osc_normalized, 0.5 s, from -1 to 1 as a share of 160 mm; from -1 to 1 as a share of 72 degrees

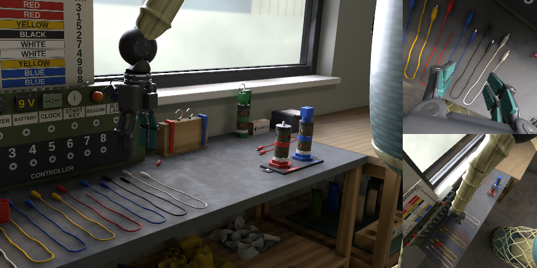R 715 8 126, 0 0 -100, 2 -100 0, 70. Base. Camera 5 784 423, 54 -80 -24, -82 -57 5

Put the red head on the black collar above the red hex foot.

[0.245, 0.672, -0.102, -0.002, 0.002, 0.279, -0.26, 0.000, 0.000, 0.000]
